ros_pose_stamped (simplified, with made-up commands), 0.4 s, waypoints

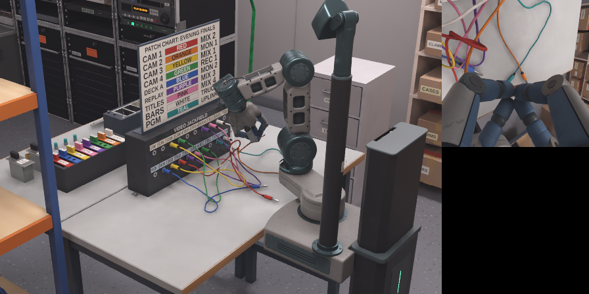R 407 -103 1054, -4 -57 -82, -75 -52 40, 6, tips 0 -16 155, 11 0 154, 0 9 153, -15 0 155. Base. Camera -863 1605 2016, 58 -69 -43, -77 -64 0
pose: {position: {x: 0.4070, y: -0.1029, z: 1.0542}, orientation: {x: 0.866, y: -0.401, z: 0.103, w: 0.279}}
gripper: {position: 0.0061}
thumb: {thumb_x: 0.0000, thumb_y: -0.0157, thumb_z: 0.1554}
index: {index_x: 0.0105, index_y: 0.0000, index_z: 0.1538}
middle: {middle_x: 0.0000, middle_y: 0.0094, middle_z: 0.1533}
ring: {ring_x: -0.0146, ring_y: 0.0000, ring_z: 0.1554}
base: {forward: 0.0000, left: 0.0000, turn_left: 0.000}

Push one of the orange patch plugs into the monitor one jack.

pose: {position: {x: 0.4306, y: -0.0354, z: 1.0547}, orientation: {x: 0.931, y: -0.213, z: 0.157, w: 0.251}}
gripper: {position: 0.0000}
thumb: {thumb_x: 0.0000, thumb_y: -0.0048, thumb_z: 0.1494}
index: {index_x: -0.0045, index_y: 0.0000, index_z: 0.1442}
middle: {middle_x: 0.0000, middle_y: -0.0049, middle_z: 0.1439}
ring: {ring_x: 0.0044, ring_y: 0.0000, ring_z: 0.1439}
base: {forward: 0.0002, left: 0.0000, turn_left: 0.000}
